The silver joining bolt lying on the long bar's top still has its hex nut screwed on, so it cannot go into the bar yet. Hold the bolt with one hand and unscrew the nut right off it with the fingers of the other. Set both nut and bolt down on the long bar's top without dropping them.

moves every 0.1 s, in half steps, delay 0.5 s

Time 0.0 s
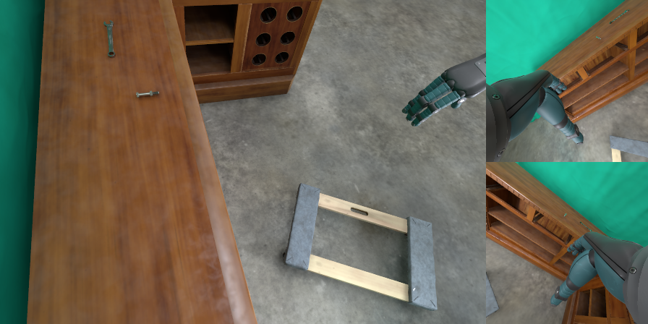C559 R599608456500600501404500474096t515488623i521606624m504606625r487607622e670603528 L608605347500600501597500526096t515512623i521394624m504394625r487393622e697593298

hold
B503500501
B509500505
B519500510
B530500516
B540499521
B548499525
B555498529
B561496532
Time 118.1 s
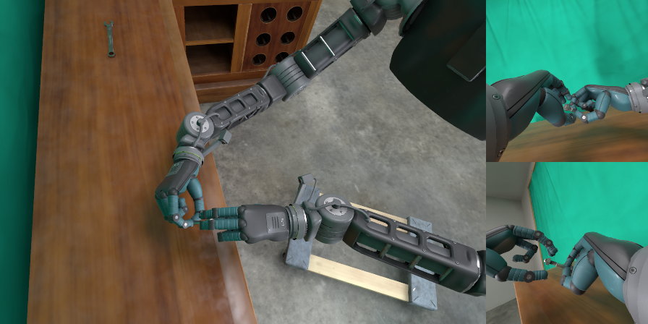C559 R493646291533542416438442447000t518535606i520550607m506545563r490543556e553654409 L501639296418556511557578525030t515476624i524431625m506430625r490460566e638615265

L500498496438544511500
L499500496419556511500
L497496499406564512500
L497496499402566513500
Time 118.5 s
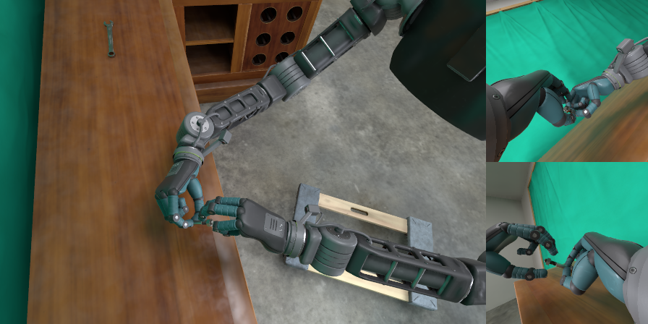C559 R493646292533542416438442447000t518535606i520550607m506545563r490543556e553654409 L501639296419557511553580472030t515476624i524431625m506430625r490460566e642636272

L499498498402568511500
L499498498404568511500
L499498498404566511500
L499498498404566511500
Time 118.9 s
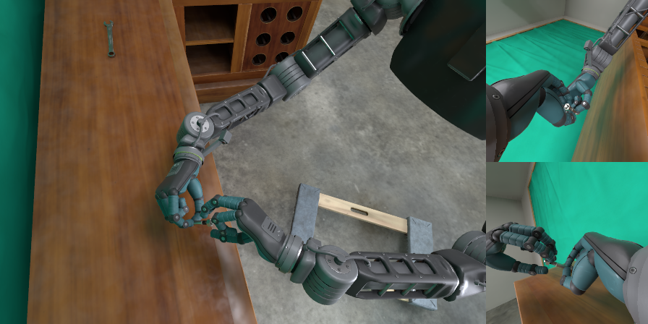C559 R493646292533542416438442447000t518535606i520550607m506545563r490543556e553654408 L501639295418556511532561427030t515476624i524431625m506430625r490460566e637637277

L499498498404566511500
L497498499404566511500
L498498501402564513500
L498498501402564513500
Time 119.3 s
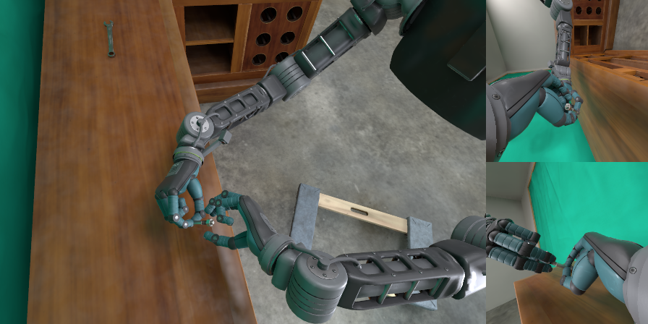C559 R493646291533542416438442447000t518535606i520550607m506545563r490543556e553654408 L501639295418556512485500401030t515476624i524431625m506430625r490460566e624620279

L500500500404564513500
L501500502404566513500
L501500502404566513500
L501500502404564513500
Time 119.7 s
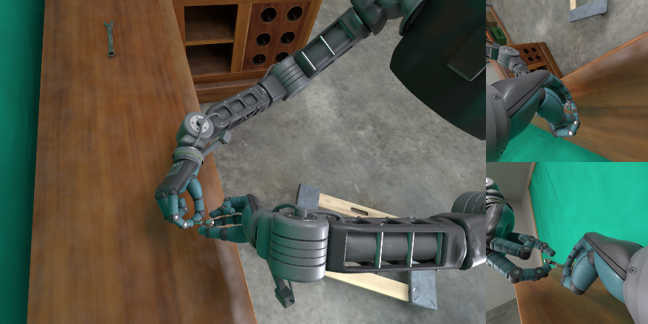C559 R493646292533542416438442447000t518535606i520550607m506545563r490543556e553654408 L501638295418556512447433448030t515476624i524431625m506430625r490460566e614602286

L501500502404564513500e517486477
L500500504411560512500
L500502504443540509500
L501500502478516504500
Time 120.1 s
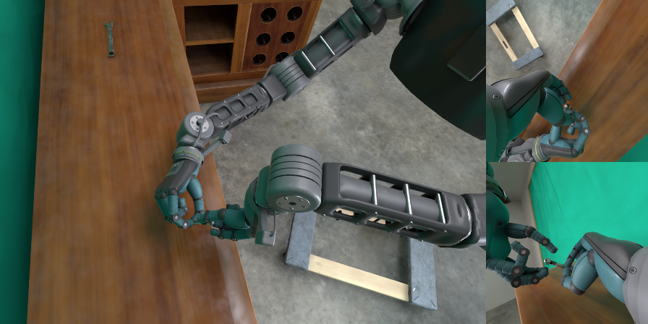C559 R493646292533542416438442447000t518535606i520550607m506545563r490543556e553654408 L501638294418556513449419528030t515476624i524431625m506430625r490460566e615596283

hold
hold
L500500500502498499500t500494500i500505500m500505500
L500500500504498499500t500488500i500511500m500511500
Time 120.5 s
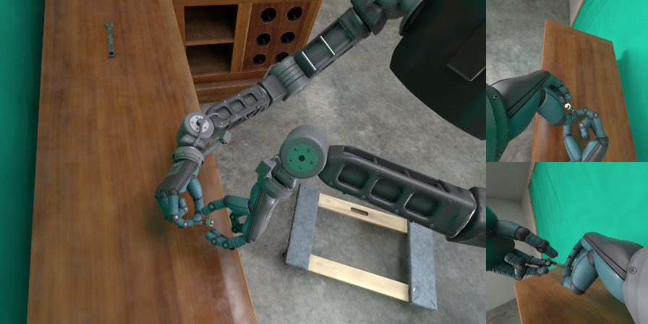C559 R493646292533542416438442447000t518535606i520550607m506545563r490543556e553654408 L501638295418557512477449583030t515476624i524431625m506430625r490460566e619593279

L500500500504496500500i500511500m500511500
L500500500504496500500t500498500i500501500m500501500
Lt500493498i499503499m500503499r500500498
L499500498504498499500t501488496i499506498m500505498r500500497
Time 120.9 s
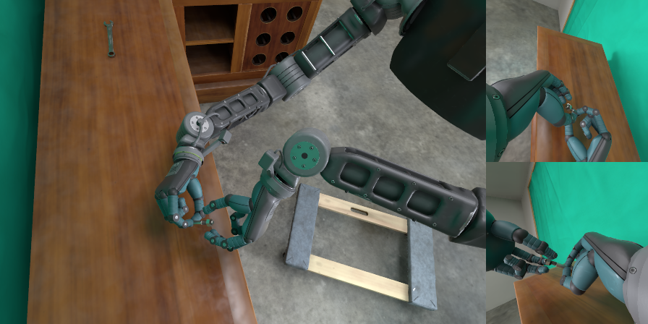C559 R493646292533542416438442447000t518535606i520550607m506545563r490543556e553654408 L501638295418557512478450584028t515475624i524432625m506431625r490460566e619593279

L499500498504496499500t501486496i499508498m499507498
L499500498508494499500r500500497
L500500500525484497500m500505498r500500497
L499500498547470493500m500506498
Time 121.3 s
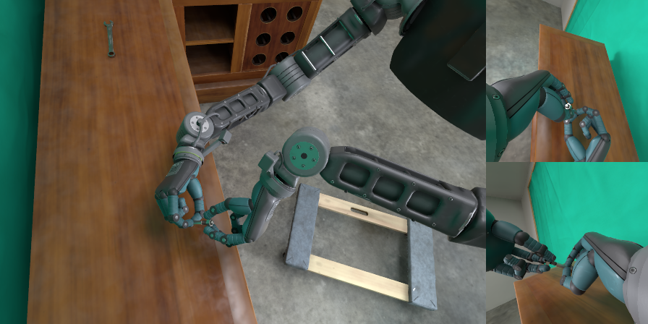C559 R493646292533542416438442447000t518535606i520550607m506545563r490543556e553654408 L501638295418556512476448582012t515466624i524439625m506439625r490460566e619593279

L499498496569452491500t501489496r500499497
L499498496585440487500
L501500497593436486500
L501500497596434487500i499505498r500499497
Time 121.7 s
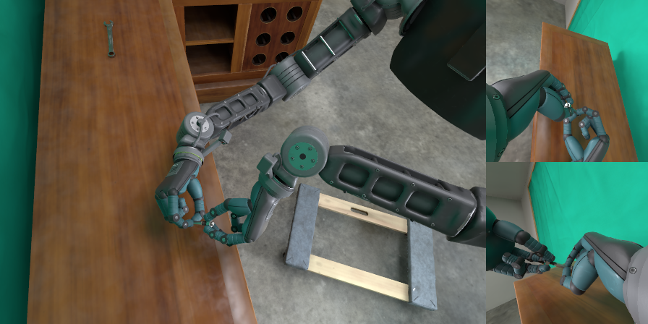C559 R493646291533542416438442447000t518535606i520550607m506545563r490543556e553654408 L501638295418556512473444579005t516462623i524443625m506441624r490459562e618593280

L501502497596434487500
L500502500598434487500
L502502499596436487500
L502502499596436487500
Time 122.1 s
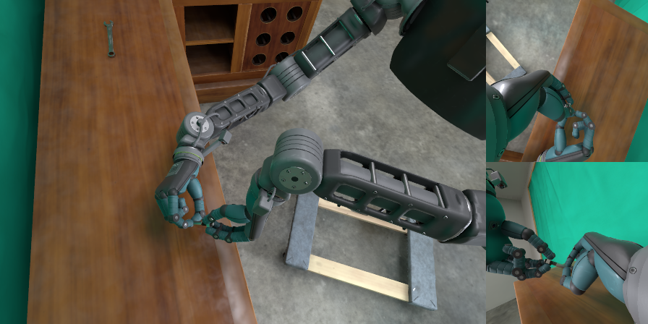C559 R493646291533542416438442447000t518535606i520550607m506545563r490543556e553654408 L501638294418556512448419529005t516462623i524443625m506442625r490459559e616597283

L502502499596434487500
L503502501596434487500
L503502501596434489500
L503502501596434489500
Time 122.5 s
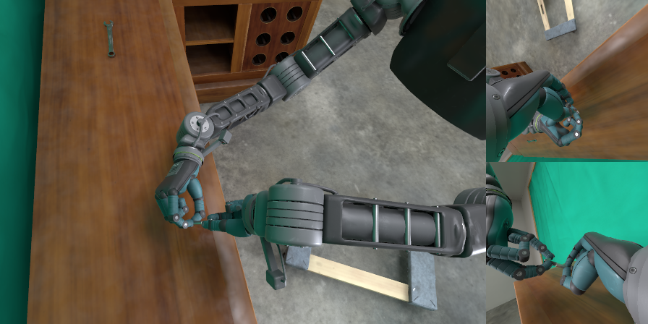C559 R493646291533542416438442447000t518535606i520550607m506545563r490543556e553654408 L501638295418556512446433449004t516462623i524443624m506442625r490458556e613601287

L503500503595434490500
L501500504595434490500
L501500504595434490500
L502500506593438491500t499489496r500499499
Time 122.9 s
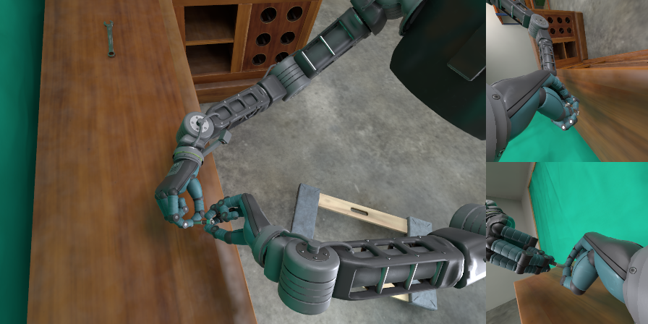C559 R493646292533542416438442447000t518535606i520550607m506545563r490543556e553654408 L501639295419557512479490403004t516462623i524443624m506442625r490458556e618612282

L504498505573450494500
L501498504552464495500t501489496
L500496504537472497500
L498496507535476497500e514454456
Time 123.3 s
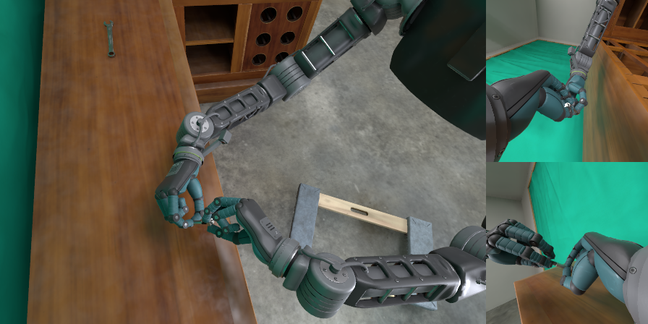C559 R493646292533542416438442447000t518535606i520550607m506545563r490543556e553654408 L501639295419557511531559425004t516462623i524443624m506442625r490458556e634635278

L501496508537476497500
L501498504544472496500
L502498499551466494500e484398463
L500502500555462492500e477418483
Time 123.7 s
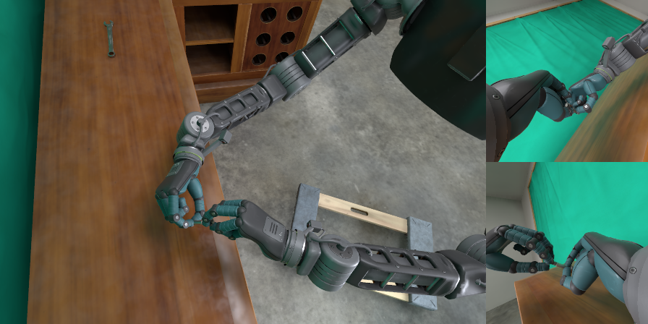C559 R493646292533542416438442447000t518535606i520550607m506545563r490543556e553654408 L501639295419557512550579464004t515462623i524443624m506442625r490457555e641640276

L500500500562456489500e474448499
L500498500577446488500e471480513
L499500503591438487500
L500500504595436486500e460518534
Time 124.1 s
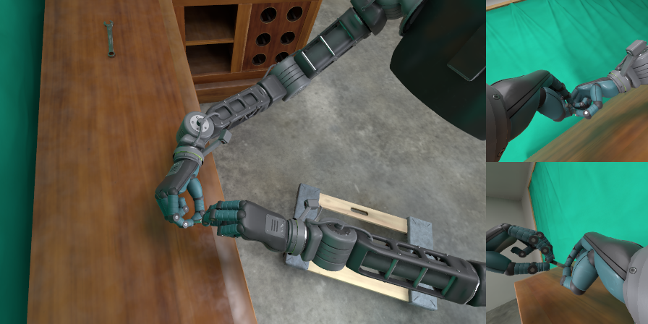C559 R493645291533542415438442447000t518535606i520550607m506545563r490543556e553654409 L501638296418556512557582503004t515462623i524443624m506442625r490457555e641621265

L500500504595434486500
L498498501595434486500
L498500501595434486500e450516555
L499498498595434486500
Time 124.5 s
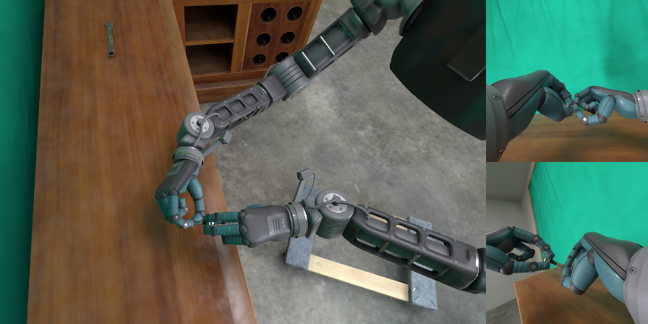C559 R493646291533542416438442447000t518535606i520550607m506545563r490543556e553654408 L501638295418556512553566554004t516462623i524443624m506442625r490457555e637615265

L499498498595434486500
L499500498595434486500
L499500498595434486500e456484553
L501500497595434486500e463460533
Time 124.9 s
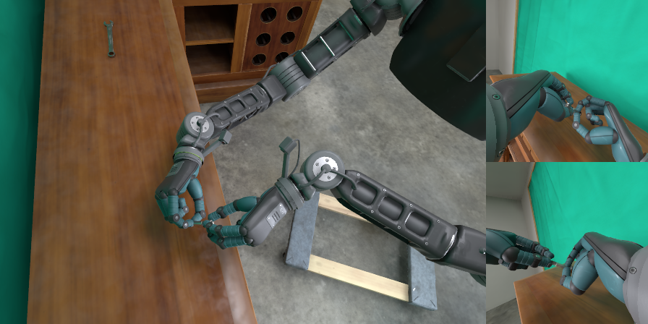C559 R493646291533542416438442447000t518535606i520550607m506545563r490543556e553654409 L501638295418556512520507598004t516462623i524443624m506442625r490457555e629620274

L501498497585440487500e475454518
L501496497567452492500e479482525
L499496498553464493500e477514552
L499498498547468495500e476528567
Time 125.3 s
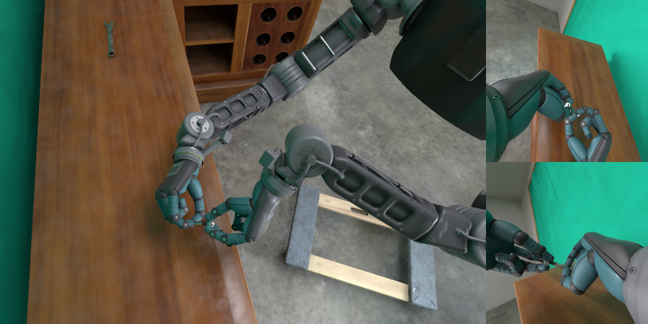C559 R493646292533542416438442447000t518535606i520550607m506545563r490543556e553654408 L501638295418556513468438572004t516462623i524443624m506442625r490457555e617620288

L502504499538472494500e477520564
L503504497522482496500
hold
hold
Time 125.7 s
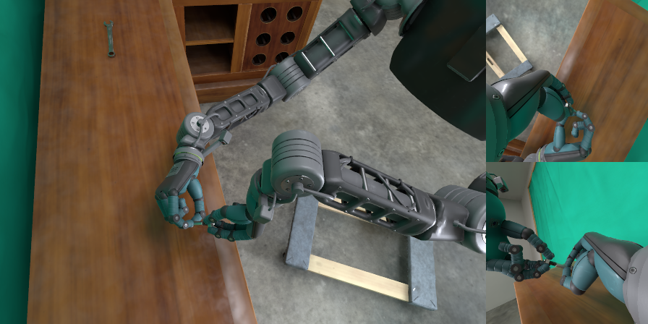C559 R493645291533542415438442447000t518535606i520550607m506545563r490543556e553654409 L501637295418556512446418518004t516462623i524443624m506442625r490457555e612616295

hold
L499498498496502501500t500493498i499503499m500503499
Lt500499500i500501500m500501500
L502500499496502500500t500502500i500498500m500498500
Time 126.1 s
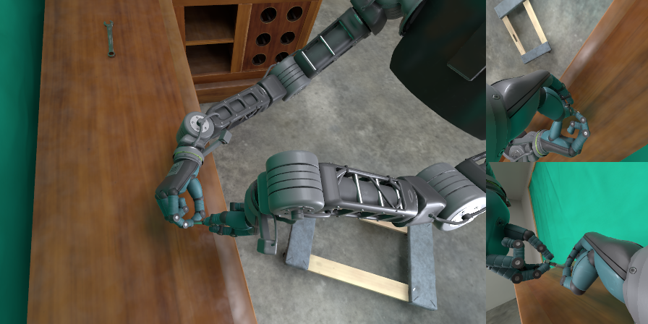C559 R493646291533542416438442447000t518535606i520550607m506545563r490543556e553654409 L501638295418556512443418495004t516462623i524443624m506442625r490457555e609619303

L502500499496504500500t500503500i500496500m500496500
L500500500496504501500t500508500i500491500m500492500r500501502e504500488
L500498500493506503500t500512500i500490500m500489500r500501505e504500483
L500498500475516503500m500493500r500501505e508498476
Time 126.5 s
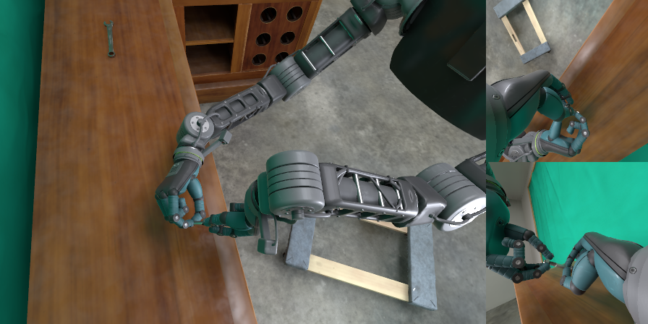C559 R493646291533542416438442447000t518535606i520550607m506545563r490543556e553654408 L501638295418556512443418497005t516462624i524443625m506442625r490457555e609619303

L499498503455532506500t500505500m501497500r500501505e519500461
L499500503433546508500i500499500r500501505
L501502502416558510500i500500501r500501505
L500502504409564513500r500501504
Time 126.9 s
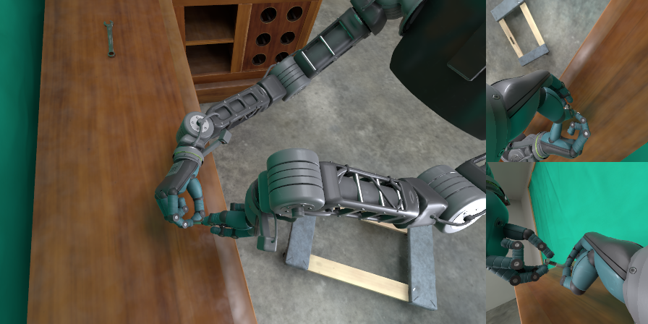C559 R493646292533542415438442447000t518535606i520550607m506545563r490543556e553654409 L501638295418556512444417501021t516470624i524434625m506434625r490458557e609619301

L501502502406566512500e543522445
L501500502404566513500
L501500502404566513500
L501502504407566514500e553498437
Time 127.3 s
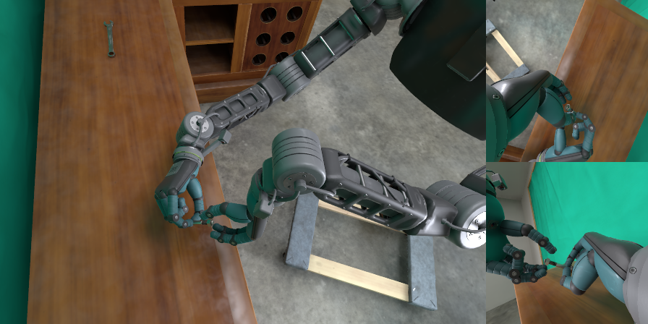C559 R493646291533542416438442447000t518535606i520550607m506545563r490543556e553654409 L501638295418556512453423543030t515476624i524431625m506431625r490459563e612619295

L501502502407566514500
L502500499405566514500e552478440
L501500502405566514500
L501498502405566514500
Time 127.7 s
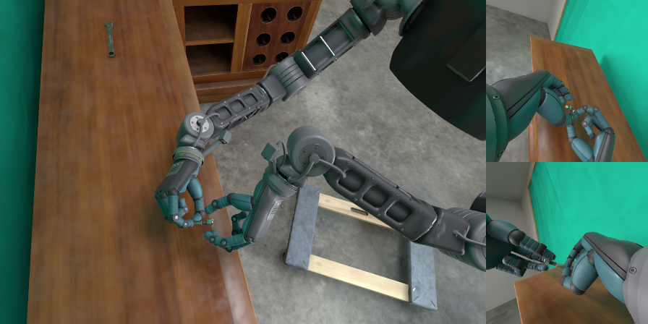C559 R493646291533542416438442447000t518535606i520550607m506545563r490543556e553654409 L501638295419557512498477597030t515476624i524431626m507431625r490460566e623624282

L500498500407566514500
L499496498409564513500
L500496500413562513500e530522489
L500498500425554511500e527564509
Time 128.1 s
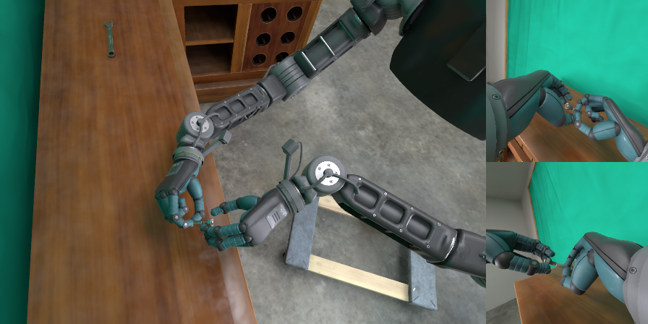C559 R493646292533542416438442447000t518535606i520550607m506545563r490543556e553654408 L501639296418557511537535586030t515476624i524431626m507431625r490460566e631622273

L500502496439542508500
L499500492451534506500e506598549
L498500490453530507500e493580554
L500500494443540509500
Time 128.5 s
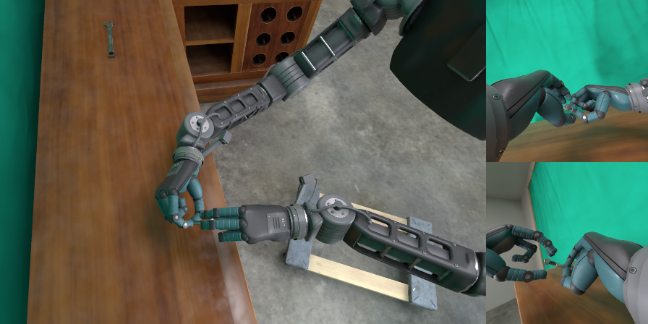C559 R493646291533542416438442447000t518535606i520550607m506545563r490543556e553654409 L502638297418556512557581515030t515476624i524431626m507431625r490460566e640620265

L499500496424552509500
L499498496409562513500
L497496499404566513500
L499498498404568511500
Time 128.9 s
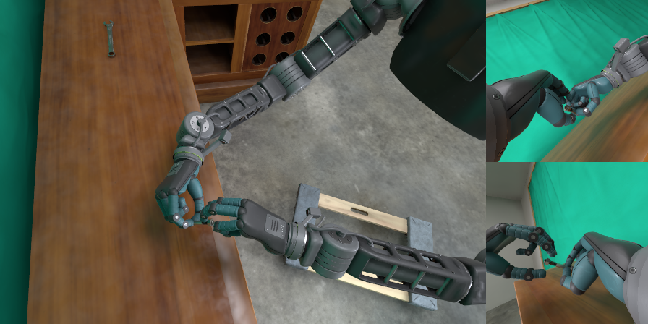C559 R493646292533542416438442447000t518535606i520550607m506545563r490543556e553654409 L502639296419557511551580467030t515476624i524431626m507431625r490460566e642637273

L499498498404568511500
L499498498402566511500
L497498499402566511500
L499498498404566511500
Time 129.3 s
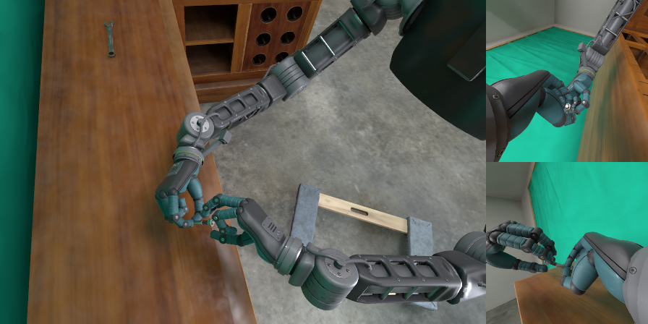C559 R493646291533542416438442447000t518535606i520550607m506545563r490543556e553654408 L502639295418556511520547414030t515476624i524431626m507431625r490460566e632631277

L499498498404566511500
L500498500404564513500
L498498501404564513500
L499498503404566513500
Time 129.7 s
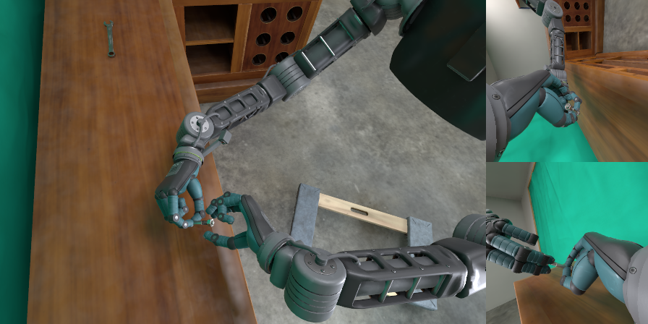C559 R493646291533542415438442447000t518535606i520550607m506545563r490543556e553654409 L502638295418556512473480406030t515476624i524431626m507431625r490460566e619612281

L499498503402566511500
L500500500402564513500
L501502502404564513500
L501502502404564513500e521488475
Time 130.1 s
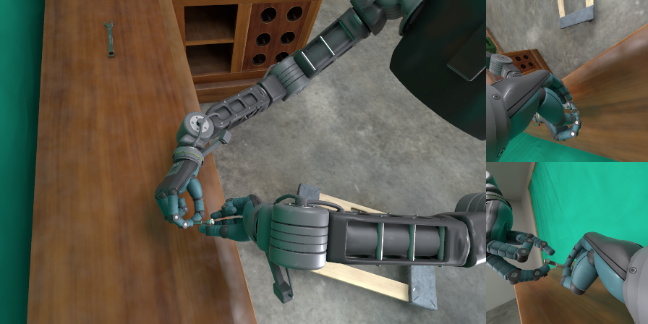C559 R493646292533542416438442447000t518535606i520550607m506545563r490543556e553654409 L501638294418556512447432449030t515476624i524431626m507431625r490460566e615602285

L500500504404566513500
L501500504429550510500
L501500502465524505500
hold
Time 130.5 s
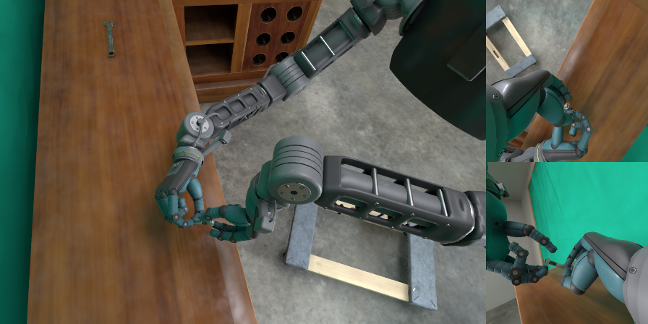C559 R493646292533542416438442447000t518535606i520550607m506545563r490543556e553654409 L501638294418556512452422539030t515476624i524431626m507431625r490460566e616595283

hold
Li500502500m500501500
Lt500489500i500512500m500512500
L500500500504498500500
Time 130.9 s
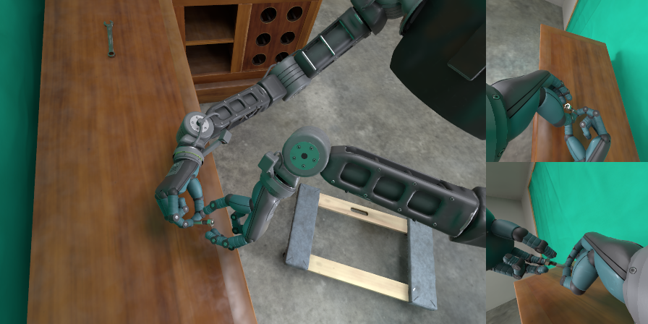C559 R493646292533542416438442447000t518535606i520550607m506545563r490543556e553654408 L502638294419557512477450583030t515476624i524431626m507431625r490460566e619593279

L500500500504496500500t500490500i500507499m500505500
L500500500504496500500t500497500i500503499m500503500
L500500500504498499500t500502500
L500502500504498499500t500498499i499504500m499505499r500500499
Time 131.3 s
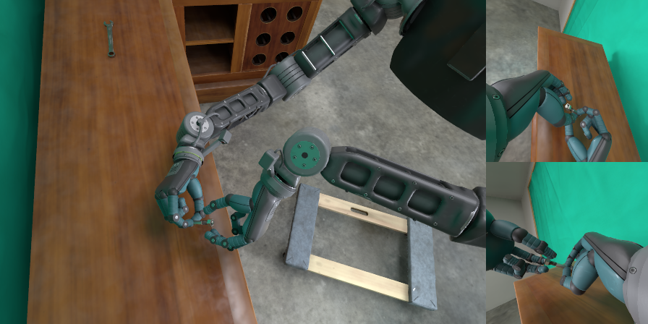C559 R493646292533542416438442447000t518535606i520550607m506545563r490543556e553654408 L501638294419557512478450584028t515475624i524432626m507432625r490460566e619592279

L500500500504498499500t500496498i499504499m499504498r500500497
L500500500508494499500i499503499
L499500498525482497500t500494498i499503499m500504498r500500497
L499500498545468494500t500493498r500500497
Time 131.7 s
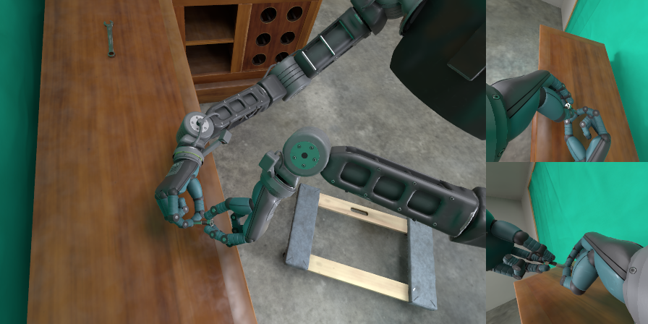C559 R493646292533542416438442447000t518535606i520550607m506545563r490543556e553654408 L501638295418556512476448582010t515466624i524443625m507441626r490460566e619593279

L499498498569452491500t500492498i499504499m500505498
L499498498586442489500t500491498i499505499r500500497
L501500497596436487500t500490497i499505498m500506498r500499497
L501500497596436487500t501488496i499506497
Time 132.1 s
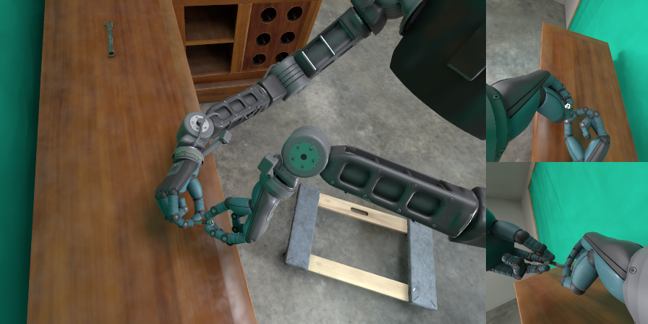C559 R493646292533542416438442447000t518535606i520550607m506545563r490543556e553654408 L501638294418557512473444578007t516466623i523445625m506443625r490460563e619593279

L501500497595436486500m500507497r500499497
L502500499595436486500i499506498
L502500499596434487500r500499498
L502502499596434487500
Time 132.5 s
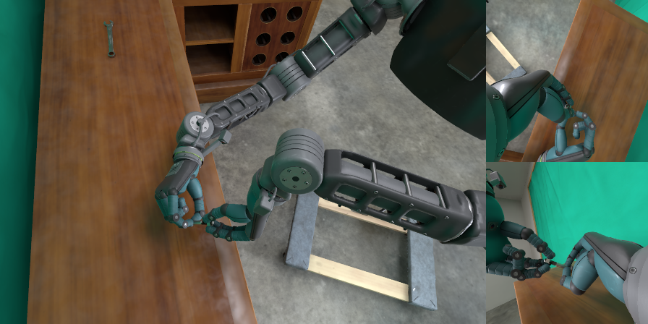C559 R493646292533542416438442447000t518535606i520550607m506545563r490543556e553654408 L501638294418556512446418518006t515464624i523445625m506443625r490459559e615598284

L502502499596434487500
L502500499596434487500
L502500499596434489500
L503502501595434490500
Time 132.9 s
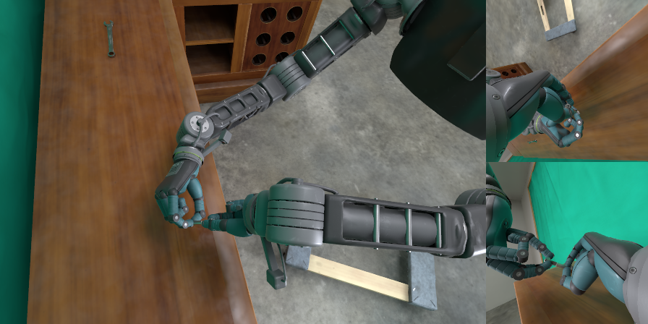C559 R493646291533542416438442447000t518535606i520550607m506545563r490543556e553654408 L501638295418557512446433450005t515464623i524446625m506443625r490458557e614601286

L503502501595434490500
L503502503595434490500
Rt503519490i505480481 L503502503596434489500
L503500503593436491500
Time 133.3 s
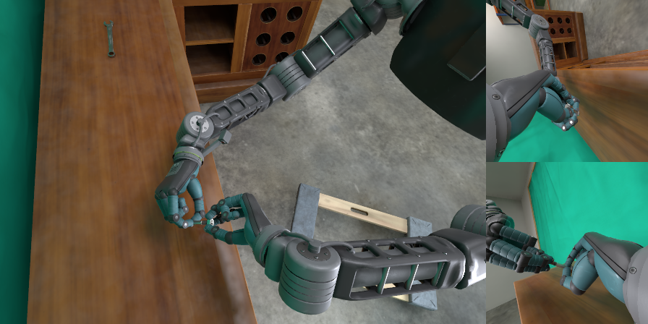C559 R493646291533542416438442447000t518535606i520550607m506545563r490543556e553654408 L502638295419557512484498401005t515464623i524446625m506443625r490458556e621617280

L503498503574448493500
L502498506556462496500
L500496506545468496500e523470459
L501498508543470495500
